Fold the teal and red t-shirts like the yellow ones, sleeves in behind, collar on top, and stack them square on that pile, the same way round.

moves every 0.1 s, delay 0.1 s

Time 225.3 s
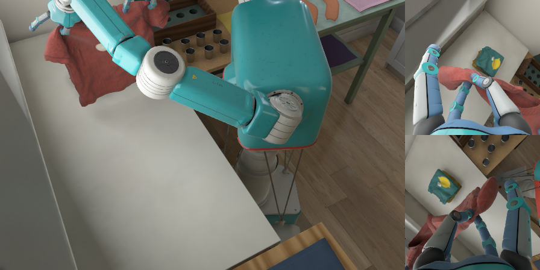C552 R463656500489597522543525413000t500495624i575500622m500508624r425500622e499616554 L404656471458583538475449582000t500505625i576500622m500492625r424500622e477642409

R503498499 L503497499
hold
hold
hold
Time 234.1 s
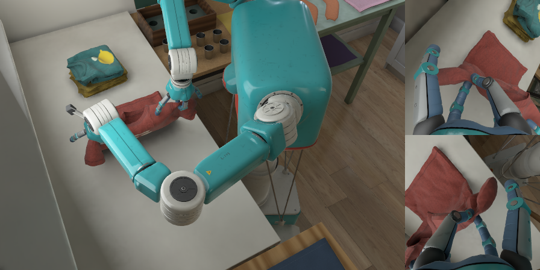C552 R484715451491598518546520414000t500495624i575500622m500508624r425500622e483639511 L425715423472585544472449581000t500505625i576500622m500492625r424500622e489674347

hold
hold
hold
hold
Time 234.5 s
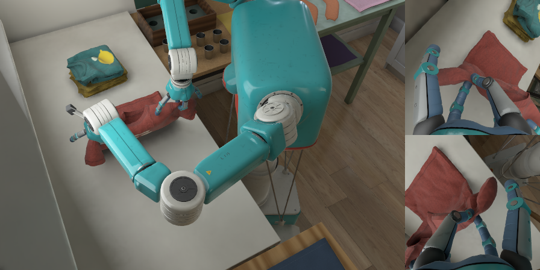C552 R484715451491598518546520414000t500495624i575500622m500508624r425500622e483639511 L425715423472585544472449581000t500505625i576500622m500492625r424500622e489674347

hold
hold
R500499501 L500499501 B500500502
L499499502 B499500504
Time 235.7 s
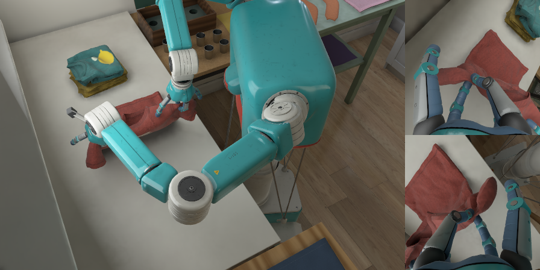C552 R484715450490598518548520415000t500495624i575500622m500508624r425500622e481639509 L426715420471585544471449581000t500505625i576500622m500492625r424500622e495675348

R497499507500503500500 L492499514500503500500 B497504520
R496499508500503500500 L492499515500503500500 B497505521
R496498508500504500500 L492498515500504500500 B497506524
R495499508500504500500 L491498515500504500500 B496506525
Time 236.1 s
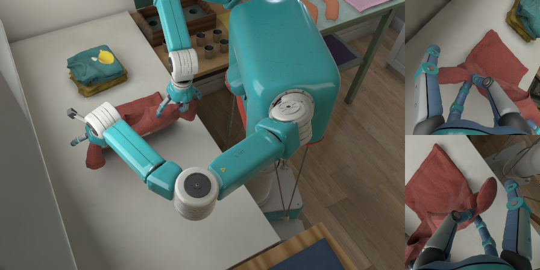C552 R485715449490598517549520415000t500495624i575500622m500508624r425500622e478639509 L426715420471585544470449580000t500505625i576500622m500492625r424500622e498676351

R495499509500504500500 L491499516500504501500 B496507525
R496498509500504500500 L491498517500504501500 B496508527
R495499509500504500500 L490498518500504500500 B495509526
R494499510500505500500 L489498519500504500500 B495510526
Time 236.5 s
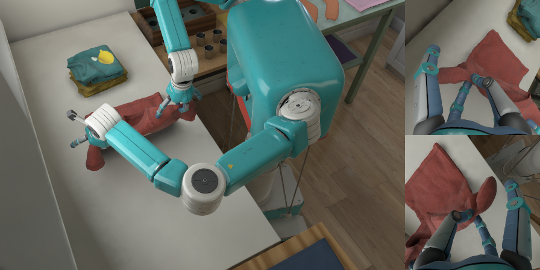C552 R484715449490598517549520415000t500495624i575500622m500508624r425500622e475639508 L426715419471585543469449580000t500505625i576500622m500492625r424500622e501677355

R495498510500505501500 L490498520500504500500 B495511527
R495499509500505501500e498496508 L490499518500505500500 B494513526
R495499510500504500500e498496509 L490499519500505500500 B493514527
R496498510500504500500 L491498519500504501500 B494515528
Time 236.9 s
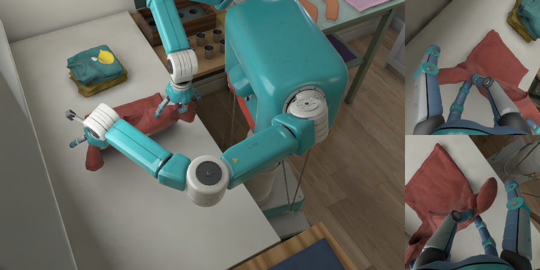C552 R484715449490598517549520415000t500495624i575500622m500508624r425500622e472638506 L426715419471585544470449580000t500505625i576500622m500492625r424500622e504677360

R496498509500504500500 L491498517500504501500 B494516528
R495499509500504500500 L490498516500504500500 B494517525
R495499511500505500500 L491499520500505500500 B494518526
R497499510500505500500 L492498518500504501500 B494519524
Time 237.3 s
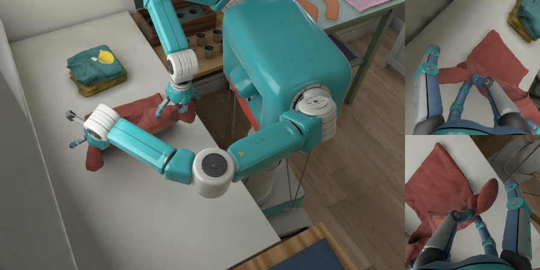C552 R484715449490598517549520415000t500495624i575500622m500508624r425500622e469637505 L426715419471585544469449580000t500505625i576500622m500492625r424500622e507677366

R496499509500504500500 L492498517500504500500 B494520522
R497499508500504500500 L493498516500504500500 B494520522
R498498507500503500500 L494498514500503500500 B495521520
R498498507500503500500 L494498513500503500500 B495522520
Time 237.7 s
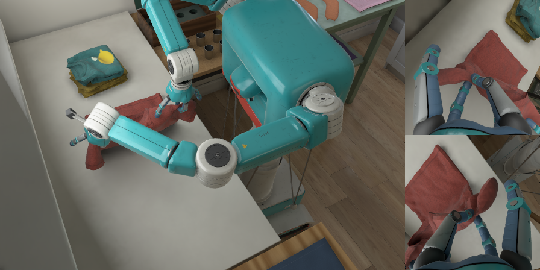C552 R484715449490598517549520415000t500495624i575500622m500508624r425500622e467637505 L426715420471585544470449580000t500505625i576500622m500492625r424500622e509677372

R497499506500503500500 L494499511500503501500 B496523516
R498499507500503500500 L495499513500503501500 B496523516
R499498505500502500500 L496498510500502500500 B497524511
R499498506500502500500 L497498511500502500500 B497525509
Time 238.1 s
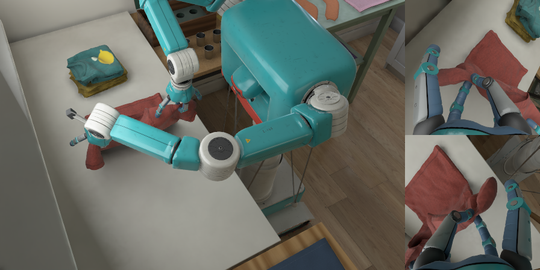C552 R485715449490598517548520415000t500495624i575500622m500508624r425500622e465636504 L426715420471585544470448580000t500505625i576500622m500492625r424500622e510676376

R499499505500502500500 L497498508500502500500 B497525505
R500499504500502500500 L498498508500502500500
R500499503 L498498506
R500499502 L500499503
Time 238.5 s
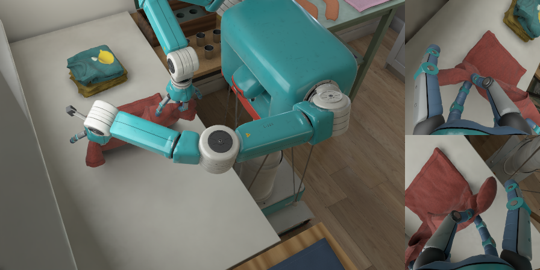C552 R484715451491598517547520414000t500495624i575500622m500508624r425500622e465636505 L425715422472585545471448581000t500505625i576500622m500492625r424500622e510676380

R501498502500501501500 L501498503500501500500
L500498502
R500499501 L499499502
L500499501
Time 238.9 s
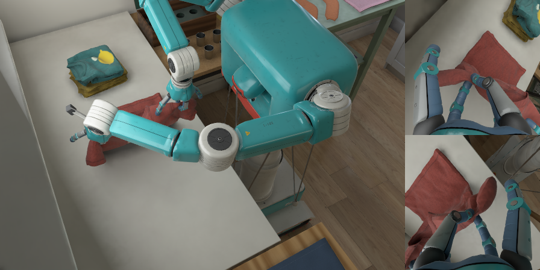C552 R484715451490598518546520414000t500495624i575500622m500508624r425500622e465636505 L425715423473585545472448581000t500505625i576500622m500492625r424500622e510676381

hold
hold
hold
B500500500
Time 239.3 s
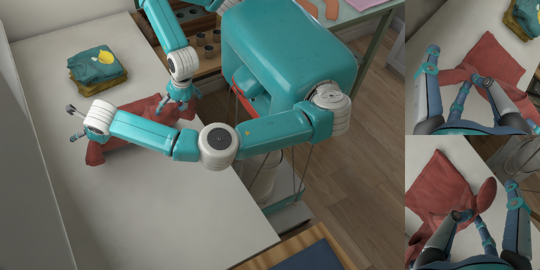C552 R484715451490598518546520414000t500495624i575500622m500508624r425500622e465636505 L425715423473585545472448581000t500505625i576500622m500492625r424500622e510676382

hold
hold
hold
hold
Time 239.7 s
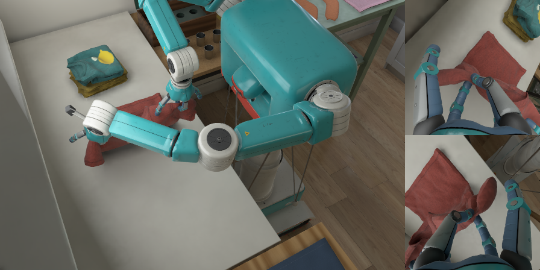C552 R484715451490598518546520414000t500495624i575500622m500508624r425500622e465636505 L425715423473585545472448581000t500505625i576500622m500492625r424500622e510676381

hold
hold
hold
hold
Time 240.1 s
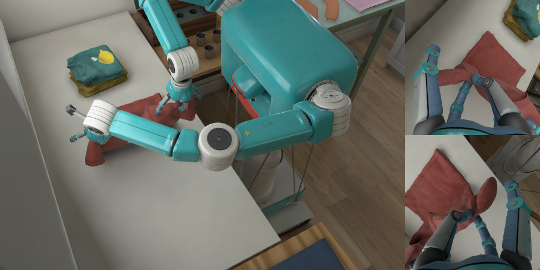C552 R484715451490598518546520414000t500495624i575500622m500508624r425500622e465636505 L425715423473585545472448581000t500505625i576500622m500492625r424500622e510676381

hold
hold
hold
hold
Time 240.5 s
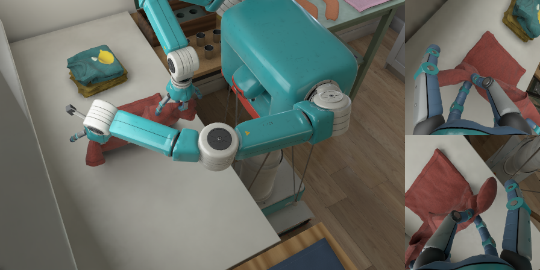C552 R484715451490598518546520414000t500495624i575500622m500508624r425500622e465636505 L425715423473585545472448581000t500505625i576500622m500492625r424500622e510676381

Re494509501
Re490516502
R501500500e491517500 L501499500
R502502497e495512497 L503501496
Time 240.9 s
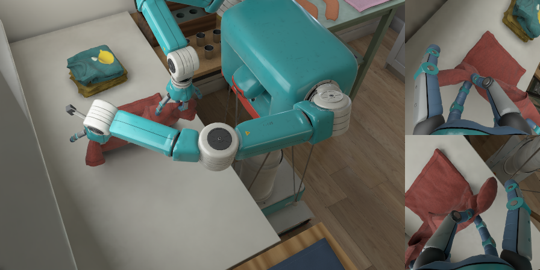C552 R484715451490598518546520414000t500495624i575500622m500508624r425500622e462641506 L425715423473585545472448581000t500505625i576500622m500492625r424500622e510676381

R504504493499499500500e500507492 L505504492500501499500
R506506490 L506507489
R506508489499499499500 L506508489499500499500
R507509488499498499500 L506508488499501499500
